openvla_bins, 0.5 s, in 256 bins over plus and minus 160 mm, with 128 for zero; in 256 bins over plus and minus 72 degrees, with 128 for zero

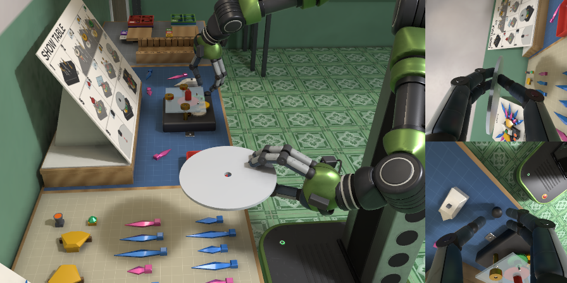R -16 -178 1312, -2 83 55, 82 33 -47, 34, tips 0 -26 145, 12 25 147, -12 25 146. L 80 39 751, -91 -36 20, -18 78 60, 0, tips 0 9 144, 12 -7 146, -12 -6 146. Base. Camera 625, 2 -83 -56

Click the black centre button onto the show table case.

128 142 138 128 128 128 69 128 128 128 128 128 128 128 128 128 128 128 128 128 128 128 0 128 128 128 128 128 128 128 128 128 128 128 128
